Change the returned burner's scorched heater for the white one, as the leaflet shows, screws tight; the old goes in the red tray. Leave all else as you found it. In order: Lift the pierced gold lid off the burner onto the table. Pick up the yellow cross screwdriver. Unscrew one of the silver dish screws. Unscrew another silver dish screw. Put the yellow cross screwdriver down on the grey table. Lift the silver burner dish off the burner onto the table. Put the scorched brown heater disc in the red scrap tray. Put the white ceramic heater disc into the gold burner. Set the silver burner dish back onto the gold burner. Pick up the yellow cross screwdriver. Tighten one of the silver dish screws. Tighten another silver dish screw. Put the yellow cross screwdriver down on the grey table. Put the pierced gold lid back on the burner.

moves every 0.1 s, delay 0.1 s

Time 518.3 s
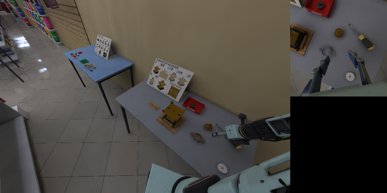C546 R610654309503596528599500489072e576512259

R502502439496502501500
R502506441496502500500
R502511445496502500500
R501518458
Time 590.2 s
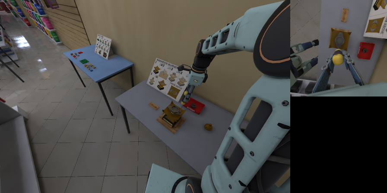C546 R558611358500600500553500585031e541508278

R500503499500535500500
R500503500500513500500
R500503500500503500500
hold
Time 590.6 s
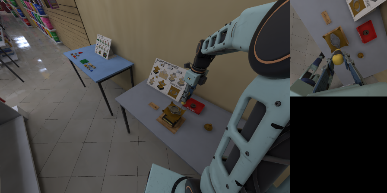C546 R558611358500600500583500555031e541508279

R500502500500500500500
R500498500500497500500
R500494500500491500500
R500493501500471500500
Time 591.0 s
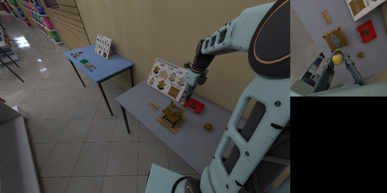C546 R558611357500600500582500558031e541508278

R499496501500452500500
R499499501500443501500
R500500501500441501500e509501499
R500500501500441500500
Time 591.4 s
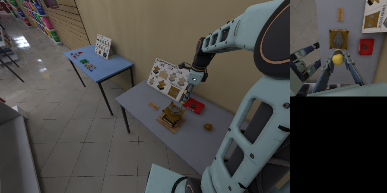C546 R558609358500600500525500597031e543508277

R500500501500440500500
R499500500499440501500
R499500500499440501500
R499500500500442500500
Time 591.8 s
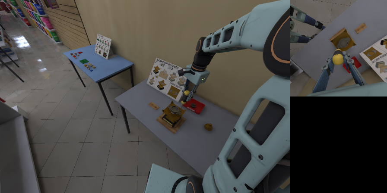C546 R557609358500600500440500580031e546508277

R499500500500441500500
R499500500500440501500
R499500500500441501500
R500500499500441500500
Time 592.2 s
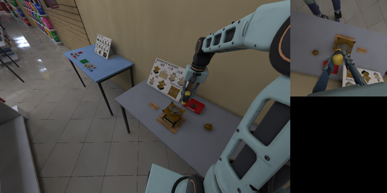C546 R557609358500600500400500493031e548508277

R500500499500441500500
R500500499500441501500
R500500499500441501500
R500500499500441500500
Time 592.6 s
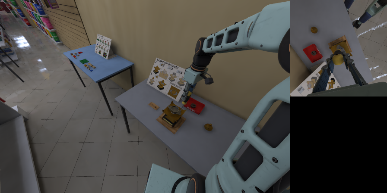C546 R557609357500600500441500419031e550509276

R500500500500440500500
R500500500500441500500
R501500499500440500500
R500500499500441501500
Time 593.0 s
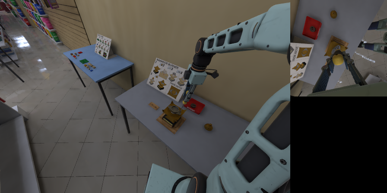C546 R557610357500600500516500401031e553509275

R500500500500444501500
R501499500500465500500
hold
hold
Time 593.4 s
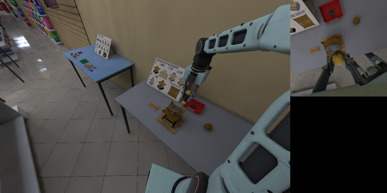C546 R557610357500600500572500431031e555509275

R500500500500500500500
hold
R500501500
R499504500
R499508500500504500500
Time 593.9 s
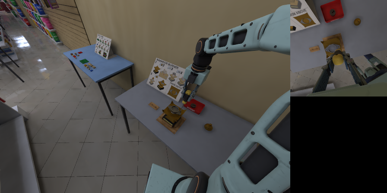C546 R557611357500600500572500430031e555509275

R499506500500525500500
R499503500500547500500
R499503500500558500500
R499503501500560500500
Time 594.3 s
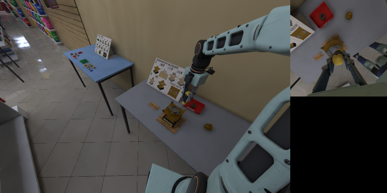C546 R557611357500600500522500402031e553509276

R499503501500560500500
R499503501500561500500
R499503501500561500500
R500503501500560501500
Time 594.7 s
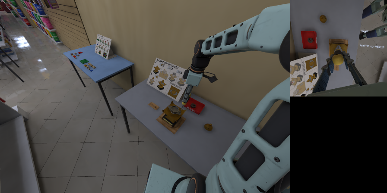C546 R557611358501600500438501422031e550509277

R500503501500560501500
R500503501500560500500
R500503501501560500500
R500503500501561500500
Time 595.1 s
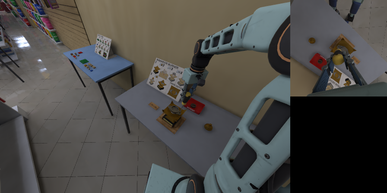C546 R557611358501600500401501511031e547509278

R501503500501561500500
R501503500501560500500
R501503500500560500500
R501503500500560500500e498500501
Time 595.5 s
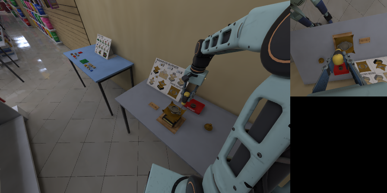C546 R558611358500600500437501578031e544509279

R500503500501561500500
R500503499501561500500
R500503499501560500500
R500503500500561500500
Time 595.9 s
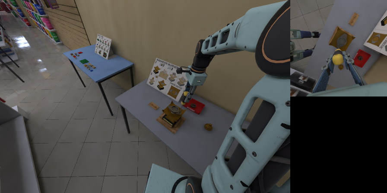C546 R558611358500600500533500595031e543508278

R500503500500561499500
R500503499500557499500
R500503499501535500500
R500503500500513500500
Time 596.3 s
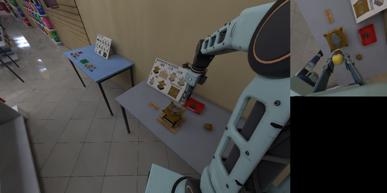C546 R558611358500600500582500557031e541508278

hold
hold
R500498499500497500500
R500494500500491500500
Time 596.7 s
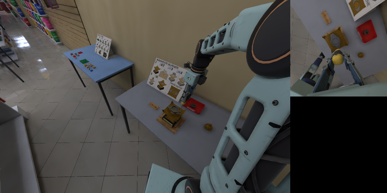C546 R558611357500600500583500556031e540508278

R500493500500471500500
R500496501500452501500
R500499501500443501500
R500500501500441501500
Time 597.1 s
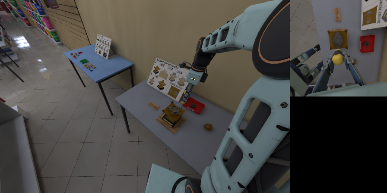C546 R557609358500600500524500597031e542508277

R500500500500441500500
R500500500500441500500
R500500500500441501500
R500500500500441501500
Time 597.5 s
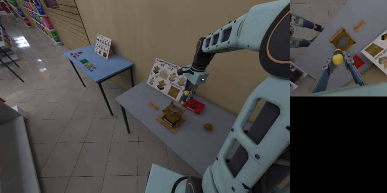C546 R558609358500600500440500580031e544508277

R500500500500441500500
R499500500500441500500
R499500500500440500500
R500500500499440500500
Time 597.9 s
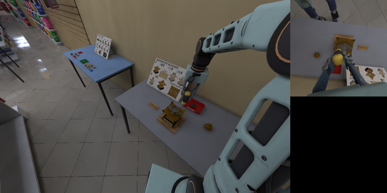C546 R557610358500600500401500515031e546508277

R500500500499441500500
R499500500500441501500
R499500499500441501500
R500500499500440500500
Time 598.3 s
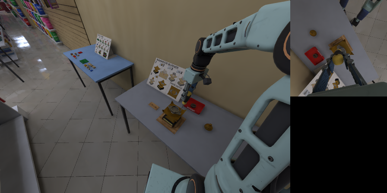C546 R557610358500600500433500426031e549508276

R500500500500440500500
R500500500500441501500
R500500500500441501500
R500500499500440500500
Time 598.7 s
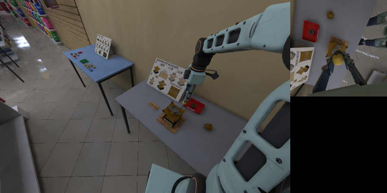C546 R557610358500600500505500400031e551509276

R500500499500441500500e511501498
R501500500500445500500
R502500500500466500500
R500499500500487501500
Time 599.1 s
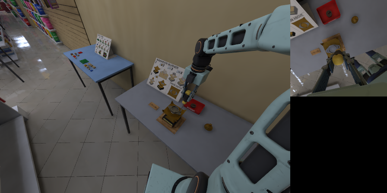C546 R557610357500600500571500429031e555509275

R499499500
R500500500500500500500
hold
R499500500
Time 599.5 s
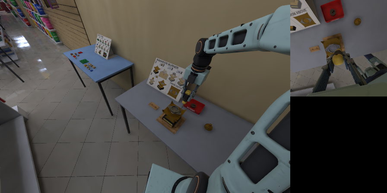C546 R557610357500600500572500431031e555509275

R499501500
R499504500
R500507500500504500500
R500505500500524500500
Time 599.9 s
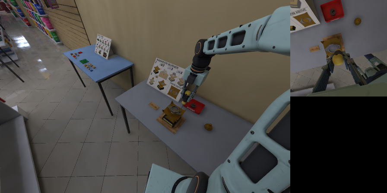C546 R557611357500600500570500429031e555509276

R499504500500547500500
R499503500500558500500
R499503500500560500500
R499503501500561500500
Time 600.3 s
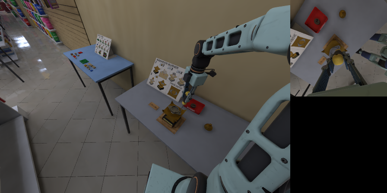C546 R557612358501600500501500400031e552509277

R499503501500562500500
R500503501500561500500
R500503500500560501500
R500503500501561501500
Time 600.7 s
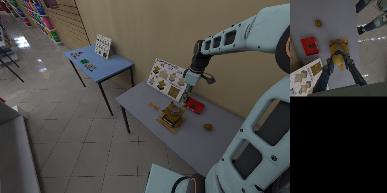C546 R557612358501600500422500437031e549509278

R500503500500561500500
R500503501500560500500
R500503501500561500500
R500503500501561500500
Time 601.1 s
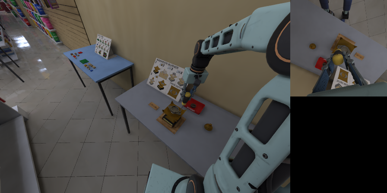C546 R557612358501600499402501522031e546509278

R501503500501560500500
R501503500501560500500
R501503500501561500500
R500503499501561500500
